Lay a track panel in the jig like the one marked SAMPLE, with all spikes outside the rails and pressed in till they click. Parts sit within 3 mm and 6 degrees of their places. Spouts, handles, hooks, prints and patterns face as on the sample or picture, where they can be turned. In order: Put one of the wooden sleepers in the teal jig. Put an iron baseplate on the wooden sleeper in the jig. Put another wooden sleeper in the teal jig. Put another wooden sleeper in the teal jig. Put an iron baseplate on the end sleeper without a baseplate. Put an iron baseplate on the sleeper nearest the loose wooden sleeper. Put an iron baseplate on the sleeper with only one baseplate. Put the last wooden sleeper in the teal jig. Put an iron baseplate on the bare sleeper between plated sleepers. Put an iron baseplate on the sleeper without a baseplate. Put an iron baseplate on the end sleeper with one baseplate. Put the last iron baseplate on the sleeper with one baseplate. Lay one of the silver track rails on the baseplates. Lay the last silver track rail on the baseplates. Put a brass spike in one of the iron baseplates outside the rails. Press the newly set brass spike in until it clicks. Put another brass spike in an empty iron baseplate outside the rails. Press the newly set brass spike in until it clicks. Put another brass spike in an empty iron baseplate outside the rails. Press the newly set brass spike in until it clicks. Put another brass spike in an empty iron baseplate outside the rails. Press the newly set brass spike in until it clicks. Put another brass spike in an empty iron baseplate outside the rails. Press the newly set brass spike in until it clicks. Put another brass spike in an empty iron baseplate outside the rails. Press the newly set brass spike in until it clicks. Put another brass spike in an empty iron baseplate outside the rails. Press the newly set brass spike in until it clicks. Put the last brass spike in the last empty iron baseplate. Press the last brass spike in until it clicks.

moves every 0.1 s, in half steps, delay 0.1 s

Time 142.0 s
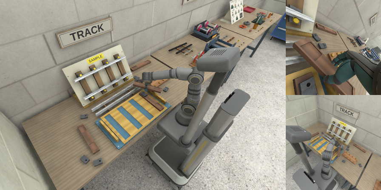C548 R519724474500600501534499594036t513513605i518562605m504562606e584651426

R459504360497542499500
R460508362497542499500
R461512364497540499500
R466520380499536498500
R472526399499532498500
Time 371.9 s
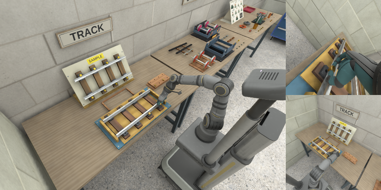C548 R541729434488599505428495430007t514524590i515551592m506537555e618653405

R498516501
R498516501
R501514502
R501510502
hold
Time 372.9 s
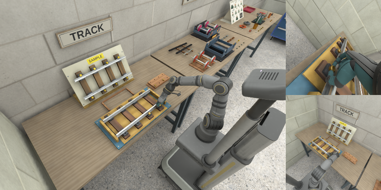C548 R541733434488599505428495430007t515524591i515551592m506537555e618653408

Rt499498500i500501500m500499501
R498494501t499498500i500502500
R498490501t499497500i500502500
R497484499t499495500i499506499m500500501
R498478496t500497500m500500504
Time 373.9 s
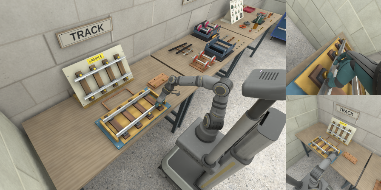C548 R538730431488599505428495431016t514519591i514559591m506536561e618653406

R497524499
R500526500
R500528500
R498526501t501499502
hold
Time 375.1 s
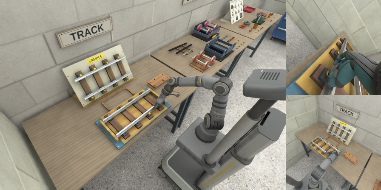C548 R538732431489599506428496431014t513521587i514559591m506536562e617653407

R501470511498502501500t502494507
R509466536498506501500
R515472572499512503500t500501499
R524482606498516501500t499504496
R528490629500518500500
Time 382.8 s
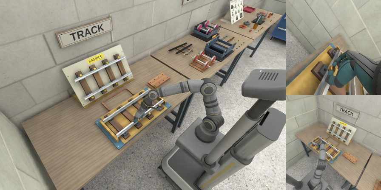C548 R502728396488599506428495431007t515525590i515551592m506537554e599660412

R501502502
hold
hold
R501504502
R498510501
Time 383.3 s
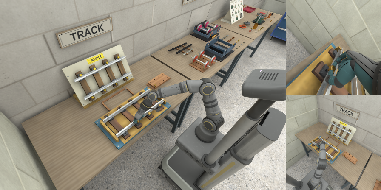C548 R501729396488599505428495430007t515525590i515551592m506537554e598660413

R498514501
R498516501
R501514502
R501514502
hold
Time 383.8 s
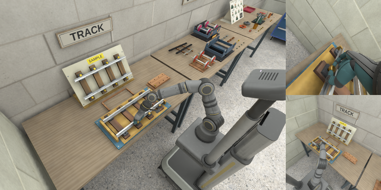C548 R501732396488599505428495430007t515525590i515551592m506537554e598661414

hold
hold
hold
R501500502t500501500i501498499
Rt501500500i500499500
Rt500499500i500501500
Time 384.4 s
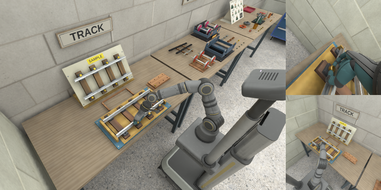C548 R501733396488599505428495430008t515524591i515552592m506537554e597661414

Rt500498500i500502500
R501496502t499497500i500502500
R500490500t499497500i499503500
R500482500t499496500i499506500m500500503
R498476496t499498500m500500505
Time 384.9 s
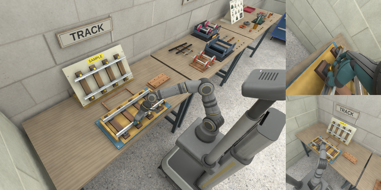C548 R501732396488599505428495430013t515521591i514555592m506537554e597661414

R491480487
R481488478m500500505
R481500478
R488508486
R495516496
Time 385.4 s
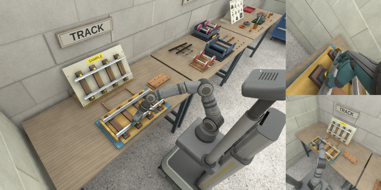C548 R498730393488599505428495430016t514519591i514559592m506537561e596661413

R498524501
R500528500m499500501
R500532500
R500530500
hold
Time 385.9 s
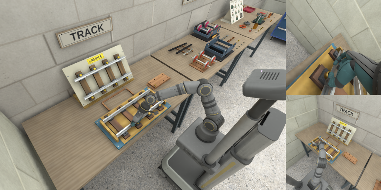C548 R498732393488599506428495431015t513521588i514560592m505537562e595662413

R497526499t501498504
Rt502497505
Rt502496506
hold
R496514497t503495507
R496496497
R499482503t503494507
R503470510
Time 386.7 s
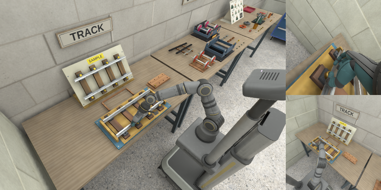C548 R498732392488599506428496431015t513521589i514560592m505537562e595662413

R513468536
R528470571t500500499
R539482604t499503497
R548490624t498503497
R551494634
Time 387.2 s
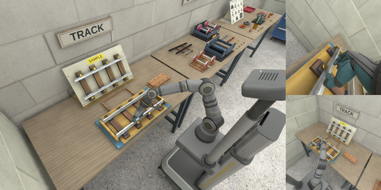C548 R502727404488599505428495430018t515518592i514560592m505537562e601660415

R551496638t499501499
R551498638
R553500637
R553500637
R554500639
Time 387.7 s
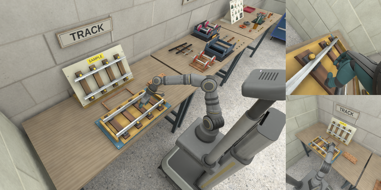C548 R512726428488599505428495430016t514519591i514560592m505537562e606662421

R554500639
R553500637
R553500637
R553500637
R553504637
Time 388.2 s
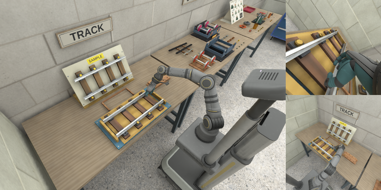C548 R522726456488599505428495430016t514519591i514560592m505537562e609667431

R553508637
R551518634
R549528626
R541538603
R528546571
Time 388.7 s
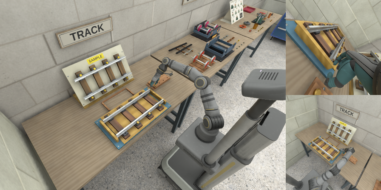C548 R533728484488599505428494430016t514519591i514560592m505537562e606681443

R515540540
hold
R501510506
R501502502
hold
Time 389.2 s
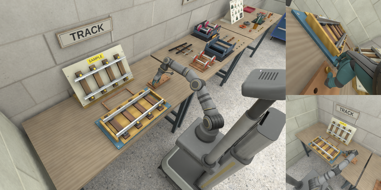C548 R537735493488599505428495430016t514519591i514560592m505537562e604690447

hold
hold
hold
hold
R499498498
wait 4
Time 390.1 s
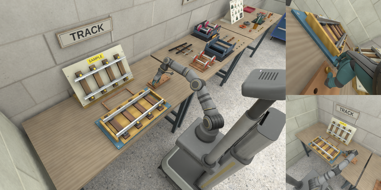C548 R537735493488599505428495430016t514519591i514560592m505537562e604690447

R502510499
R502520499
R502526499
R501524502
hold
hold
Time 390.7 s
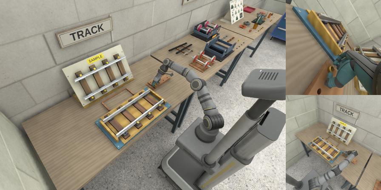C548 R537738493488599505428495430016t514519591i514560592m505537562e605690448

hold
hold
Rt500502500i500497500
Rt501505500i501494500
hold
Ri501494500
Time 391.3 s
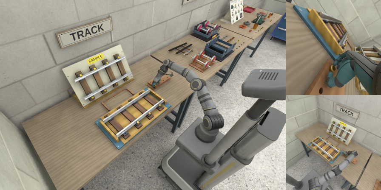C548 R537739493488599505428495430012t514522591i514556592m505537562e605690448

Ri500494500
Rt500502500i500494500
Rt499498499i500498499
Rt500501498i501497497m500500498
Rt500502498m500500497
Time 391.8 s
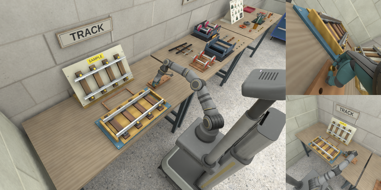C548 R537739493488599505428495430009t514523591i515552592m505537562e605690448

Rt501505499i501496498
Rt500504499m501500497
R502494499
R502488499m500500497
R500476500
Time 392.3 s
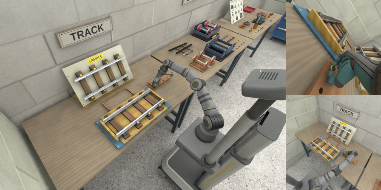C548 R537739493488599505428495430007t515524590i515551592m506537558e605690448

R499464498
R493446488m500500498
R486434471
R472430440
R459438413
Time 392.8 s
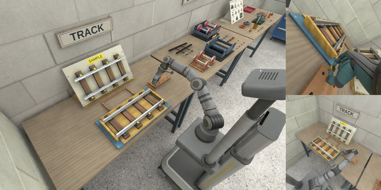C548 R536730491488599505428495430007t515525590i515552592m505537555e604687446

R448452389
R443468376
R439482369
R438490367
R438494367
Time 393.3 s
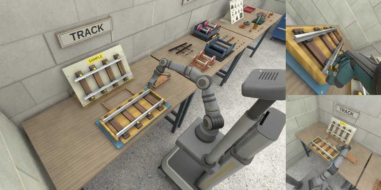C548 R525722468488599506428495430007t515525590i515552592m505537555e606673436

R438498367
R439498369
R439498369
R439498369
R439500369
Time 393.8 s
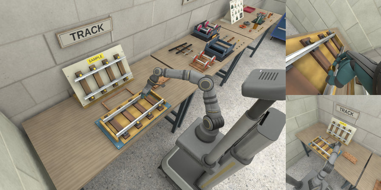C548 R512722441488599506428495430007t515525590i515552592m505537555e604665427

R439500369
R438500367
R439498369
R438498367
R439500369
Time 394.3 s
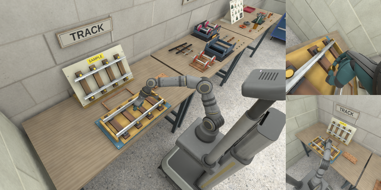C548 R499722414488599506428496430007t515525590i515552592m505537555e598663419

R439502369
R440506371
R442510374
R447516388
R456522408
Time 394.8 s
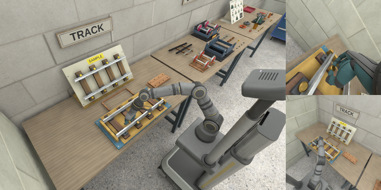C548 R485724385488599506428496430007t515525590i515552592m505537555e585667409

R470528437
R482530464
R494524485
hold
hold
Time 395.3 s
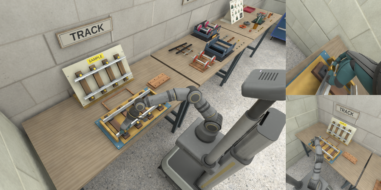C548 R481729377488599506428495430007t515525590i515552592m505537555e580670406

R501500502
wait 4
R502498504
hold
hold
hold
R501504502
R501508502
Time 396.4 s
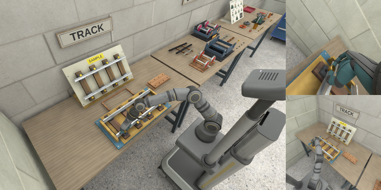C548 R481729377488599505428495430007t515525590i515552592m505537555e580670406

R501514502
R501514502
R501514502t501502499m500501499
R501514502
hold
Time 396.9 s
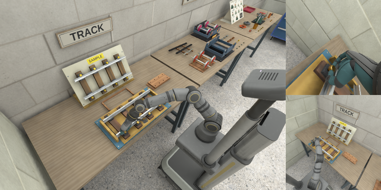C548 R481732377488599505428495430007t515525590i515552592m505537554e579671407

hold
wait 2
R501500502t500501499i500498499
Rt499500500i500499500
Rt500499500i500501500
R501498502t500498500i500502500
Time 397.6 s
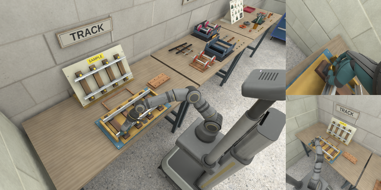C548 R481733377488599505428495430008t515524590i515552592m505538554e579671407

R501494502t500497500i500502500
R501490502t500497500i500503500
R500482500t499496500i499506500m500499503
R498476496t499498500m500499505
R489480488m500499506
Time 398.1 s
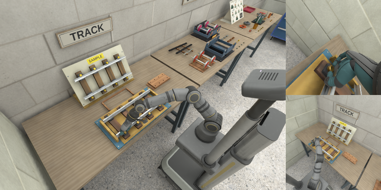C548 R481732377488599505428495430014t515521590i515556592m505538554e579671407

R482488480m500500505
R482498480
R488506486m500500502
R495518496
R498526501m500500501
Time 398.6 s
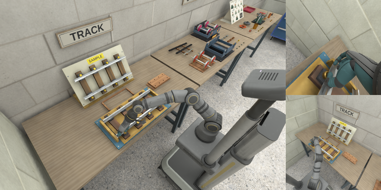C548 R478730374488599505428495430016t514519590i514560592m505537561e577673405

R501532502
R501536502
Rt500499502
R497532499
R497530499t501497505
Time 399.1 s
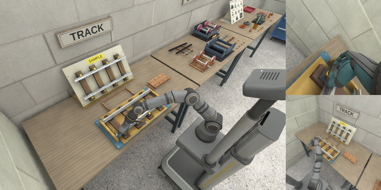C548 R478732374488599506428495431014t513522587i514560592m505537562e576673405

Rt501496506
hold
Rt501495507
R497518499t501494507
R497498499t501494508
R497482499t501493507
R499468503t502494506
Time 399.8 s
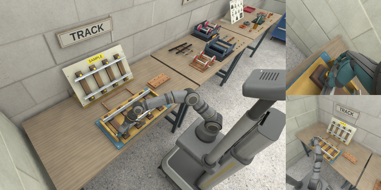C548 R478731373488599506428496430015t513521590i514560592m505537562e576673404

R507448508t501494504
R515424515t500499500
R521402521t499503497
R523390526t499504496
R526384527
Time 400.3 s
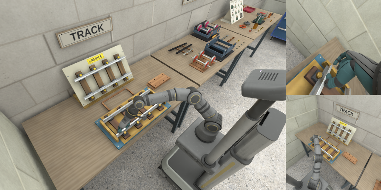C548 R480719375488599505428495430019t514517593i514560592m505537562e579670404

R525386525
R524400523
R520422519
R514448513
R507472508
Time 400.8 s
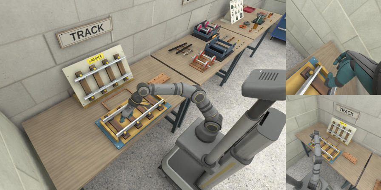C548 R484699380488599505428495430017t514519591i514560592m505537562e584666404

hold
hold
hold
hold
hold
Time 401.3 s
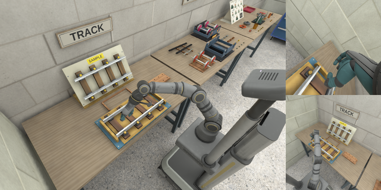C548 R485696380488599505428495430017t514519591i514560592m505537562e584666403

hold
hold
hold
hold
hold
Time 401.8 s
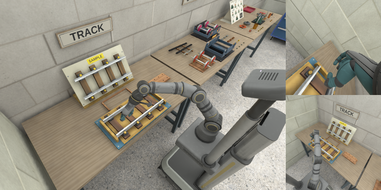C548 R485696380488599505428495430017t514519591i514560592m505537562e584666403

done
